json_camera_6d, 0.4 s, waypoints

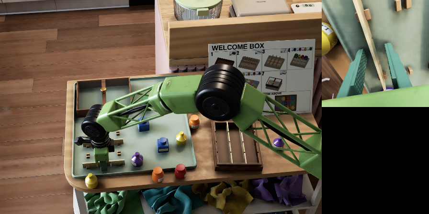R -209 216 1770, 0 69 72, -11 -72 69, 34. Base. Camera 1436, 0 -69 -72
{"arm": {"position": [-0.209, 0.216, 1.770], "rotation": [-0.994, 0.078, -0.071, -0.106, -0.719, 0.687], "gripper": 0.034}, "base": [0.000, 0.000, 0.000]}

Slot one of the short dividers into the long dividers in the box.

{"arm": {"position": [-0.209, 0.216, 1.770], "rotation": [-0.994, 0.075, -0.075, -0.106, -0.720, 0.686], "gripper": 0.000}, "base": [0.000, 0.000, 0.000]}
